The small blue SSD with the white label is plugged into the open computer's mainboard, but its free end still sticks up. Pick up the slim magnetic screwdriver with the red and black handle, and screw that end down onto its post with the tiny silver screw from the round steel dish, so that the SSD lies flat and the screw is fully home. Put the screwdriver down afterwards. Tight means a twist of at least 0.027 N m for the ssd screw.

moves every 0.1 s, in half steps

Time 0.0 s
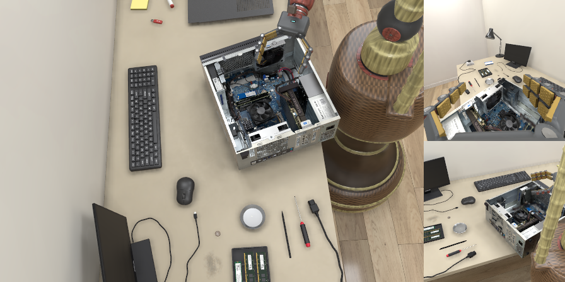C564 R516793451461530413409502541132e577677489

R502498501
R503500497502496501500
R505502489504490501460
R505508474508478500460
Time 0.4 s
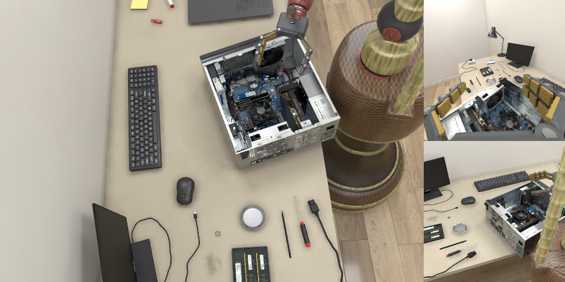C564 R516794449465531412407501537129e577677489

R507514460515464500460
R509520446519452499460
R511526439521446498460
R513526435523442500460
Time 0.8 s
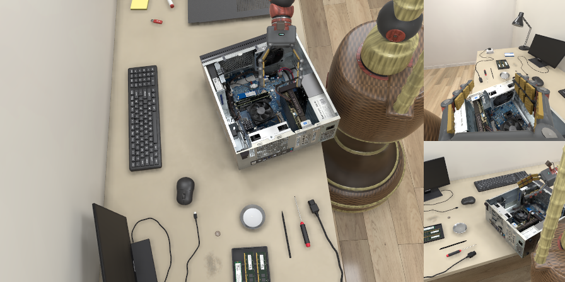C564 R518799437498544410400500503097e569677484

R513526435524440503460
R513524435524440505460
R516520438521440506460
R517516440520442510460
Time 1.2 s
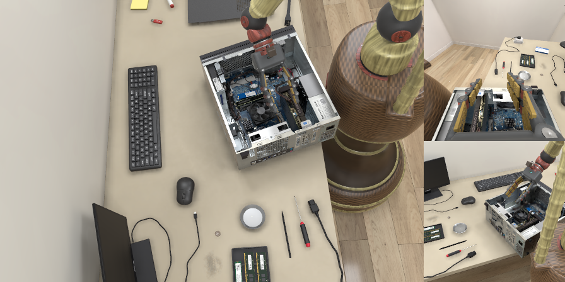C564 R520804424533559426409500459060e559679473

R519514441519442514500
R519512441518440516500
R519510441516440517500
R517508442515440519500
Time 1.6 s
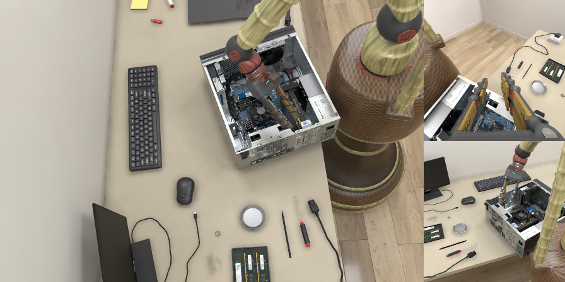C564 R523808411552572454434499425034e556680459

R517508442513442518500
R515504442511442520500
R515502440507442521500
R513500439503440524500
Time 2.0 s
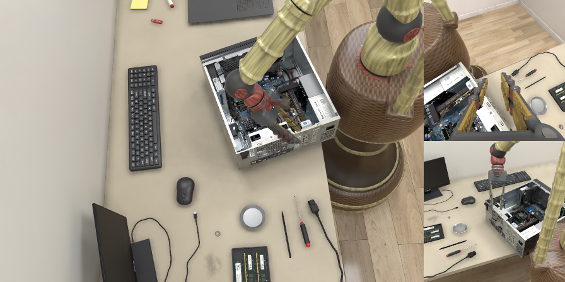C564 R525809398554582484472499404034e557681445

R511498439501440525500
R511500439499440525500
R509504440500440523500
R510516438496440522500
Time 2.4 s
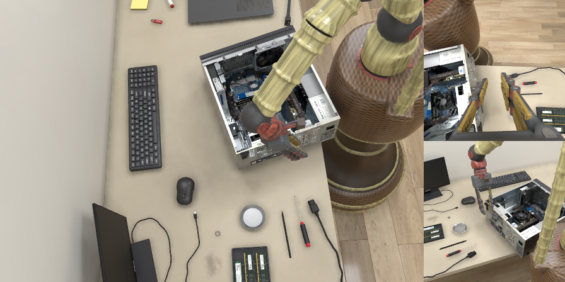C564 R527810384542591506516499401034e562682433

R510532438493442523500
R510548436489442522500
R510560436486440521500
R510568436484440518500
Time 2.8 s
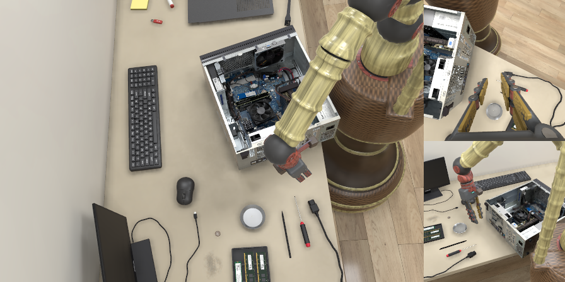C564 R528822370523596514556498417034e566686422

R511572439482440518500
R510566436482440518500
R510560436483440514500
R511548434485440510500
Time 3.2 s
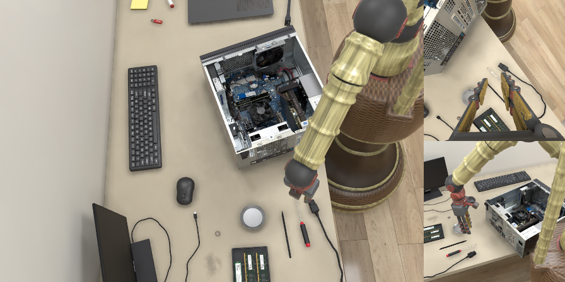C564 R530835356507599510586499449034e568692412

R510540436486438506500
R511532434486438504500
R511530434489438501500
R511526439489442501500
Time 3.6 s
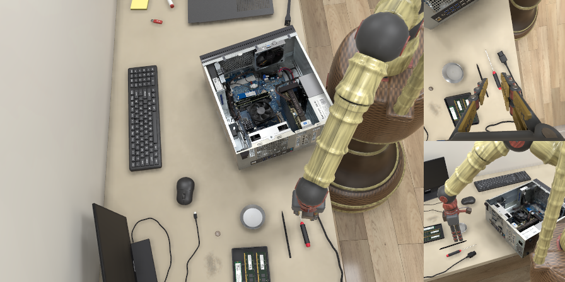C564 R531843342502600505600499492034e569698404

R510522445491448502500
R507514460493462502500
R505508474494474500500
R503502488496486499500
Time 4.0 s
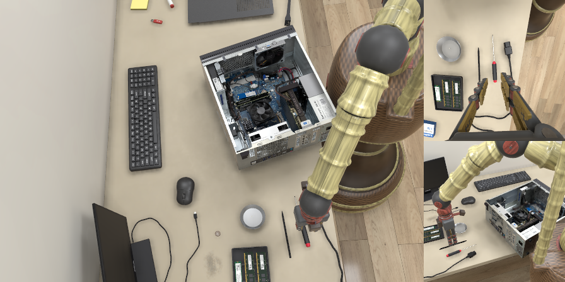C564 R532846334500600501598500517034e570703399

R503498497
hold
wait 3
R503494503
hold
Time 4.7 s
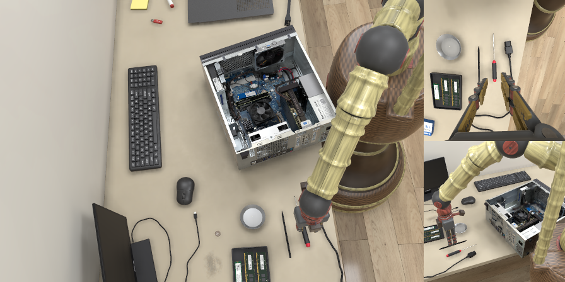C564 R532846334501600500598499518034e570703399

R503494503
hold
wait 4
R503512503
R503532503499500502500
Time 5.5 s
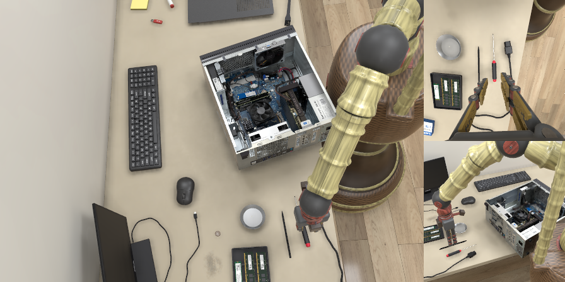C564 R533847334501600500598499518034e570703399

R503562505
R501580502
R501582504
R501568504
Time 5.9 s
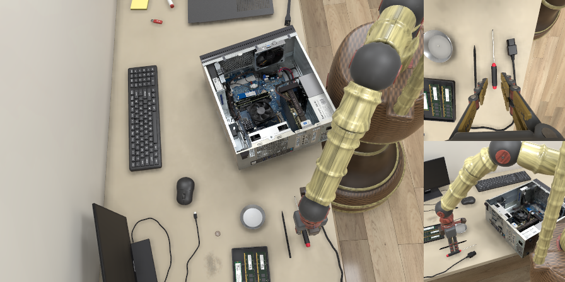C564 R532862334500600501598500518034e567713393

R501544502
R503528503
R502512501
R503506503
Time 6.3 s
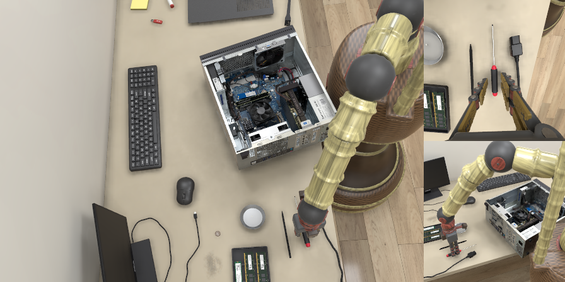C564 R533870335500600500598500518034e565718391

R502500501
hold
hold
hold
R502500501
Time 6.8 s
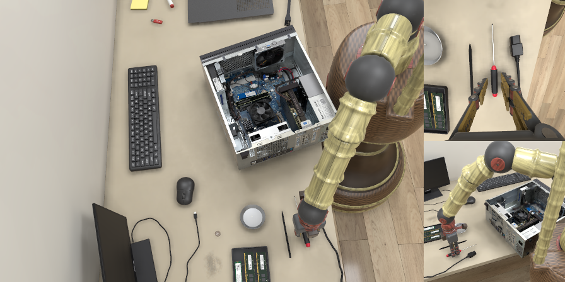C564 R533871335500600500598500518034e565718391

R501502502
R501502502
hold
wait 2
R502500501
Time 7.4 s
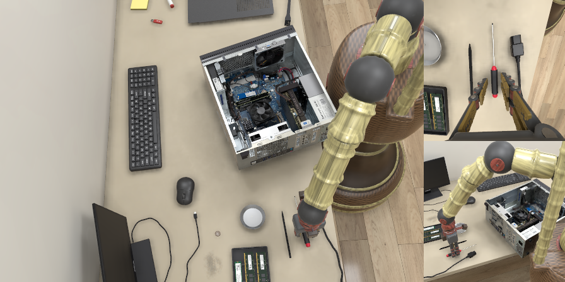C564 R532872335500600500598500518034e565719391

R502504501
hold
hold
hold
R503500503
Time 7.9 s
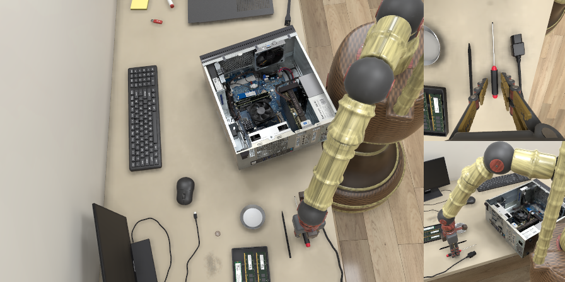C564 R532873335500600500598500518034e565720390

R503504503
hold
hold
R502496501
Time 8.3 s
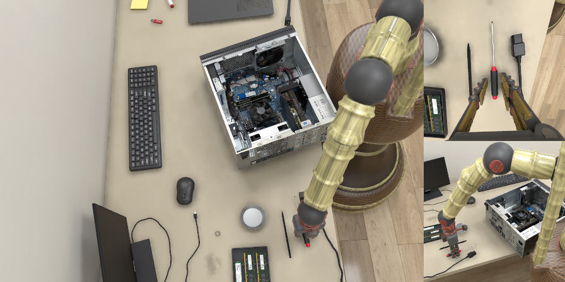C564 R533874335500600500598500518034e565720390

hold
hold
R501500502
R501504502
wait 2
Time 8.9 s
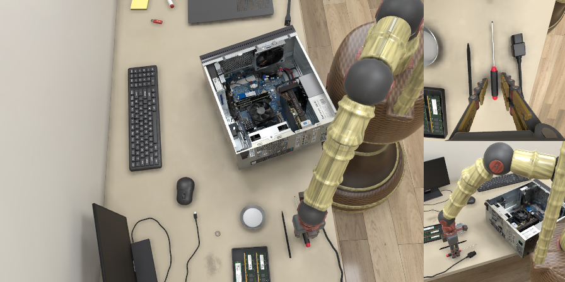C564 R532874335500600500598500518034e564721390

R502496501500500500490
R502494501500500500490
R502492501500500500490
hold
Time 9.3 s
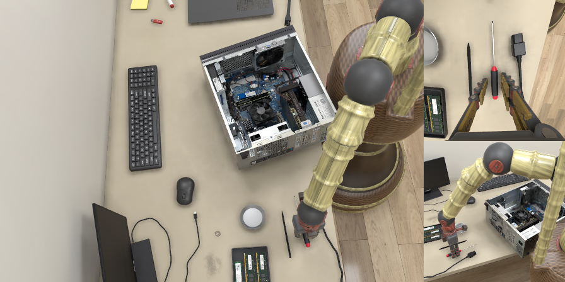C564 R532874335500600500598500518033e565721390

hold
R503496503499500502479
hold
hold
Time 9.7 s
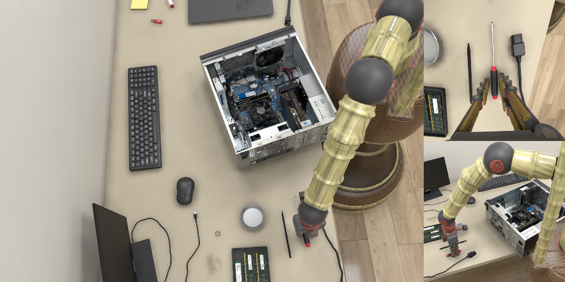C564 R533873335499600500598501518024e565720390

hold
hold
hold
hold
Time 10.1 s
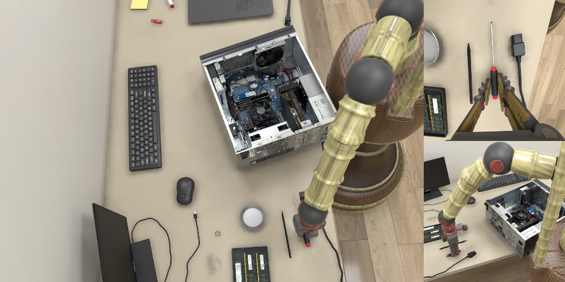C564 R533873335499600500598501518017e565720390

R501484502
R501470502
R500444500
R502424501500502500500
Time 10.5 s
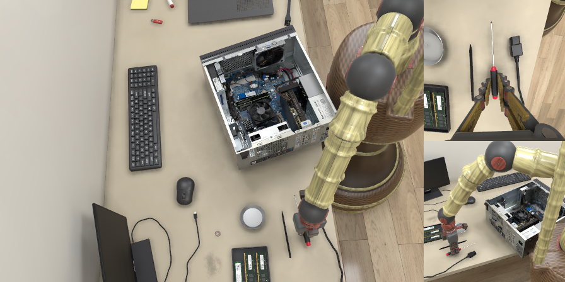C564 R532868335499600500598501518016e566716392

R498406506500508500500
R496402515501516498500
R489408532501534498500
R482420549502552501500
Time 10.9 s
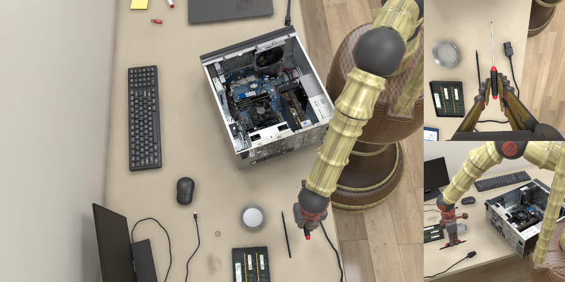C564 R531849338500600499600500506016e569703400

R472432567502572501500
R468438576502586501500
R465444584502592499500
R465446586502592501500
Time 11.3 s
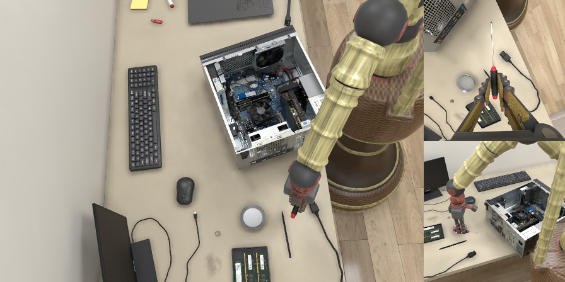C564 R525837353500600500587500451016e569692413

R467448586502594501500
R467448586502594501500
R467456584502594501500
R465468584502594501500
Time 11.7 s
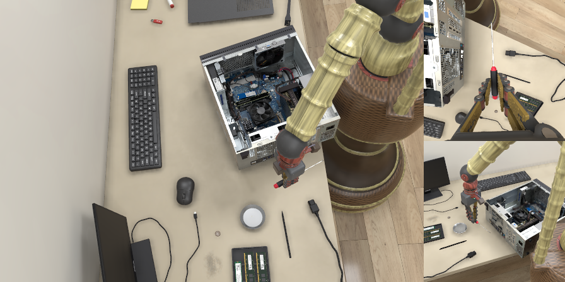C564 R518827370500600500537500407016e569684426

R465484586502594501500
R465494586502592501500
R465500584502592501500
R467502584502594501500
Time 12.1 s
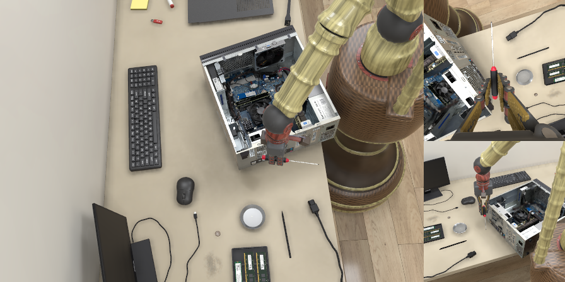C564 R510825388500600500472500404016e567682435

R467502584502594501500
R465502584502590501500
R468502574501580502500
R475502564501568502500
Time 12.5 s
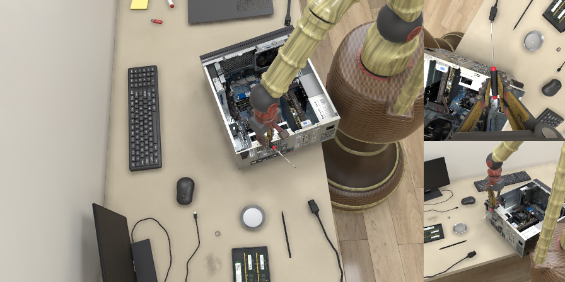C564 R503827405501600500420501440016e564681442

R485500544502550501500
R492498527502530501500
R497496512502514501500
R501496504
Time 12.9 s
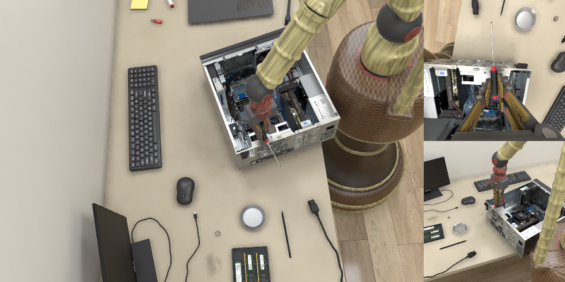C564 R501827411501600501407501462016e563681444

hold
hold
hold
R505506506499500502500
R506516508498502501500
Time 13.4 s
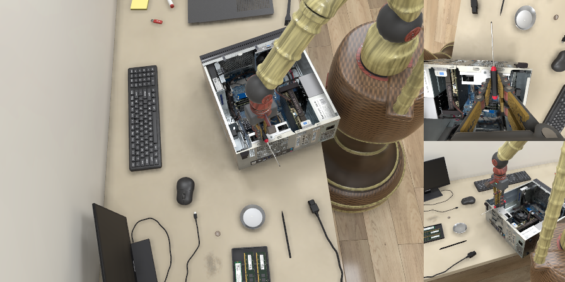C564 R501828412500600501407501463016e563681444

R508522509498504501500
R507520506
R505516504
R503508503
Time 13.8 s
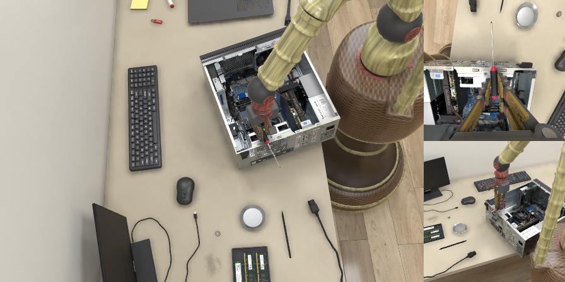C564 R501832412500600500407500464016e561683444

R503504503
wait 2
R503500503500500500518
R503498503
R503496503
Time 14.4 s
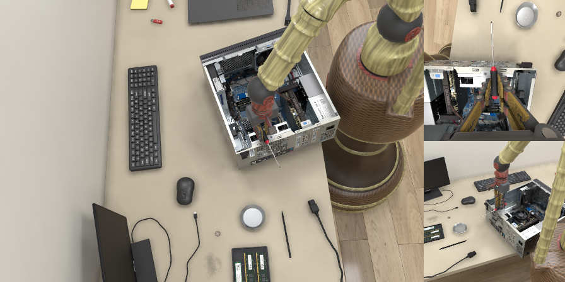C564 R501832412500600500407500464016e561683444

hold
hold
hold
hold
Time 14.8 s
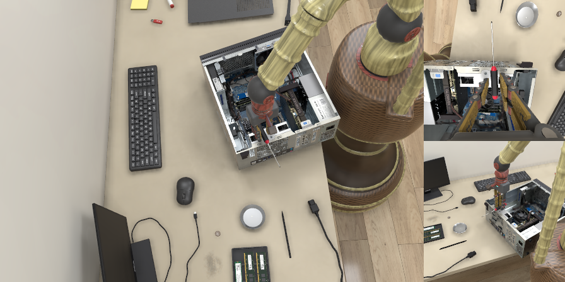C564 R501832413500600500407500464032e561682444

hold
hold
R502488501
R501476496500498500476
